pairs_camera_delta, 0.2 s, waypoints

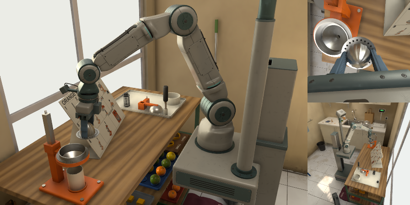R -239 99 993, -11 90 41, 12 -40 91, 53. Base. Camera 702, -1 -92 -40

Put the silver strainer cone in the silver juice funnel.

position x=-30 y=+20 z=-46 rotation rx=-0.1 ry=+0.6 rz=+0.2 grip=-10 | base forward=+0 left=+0 turn_left=+0.0
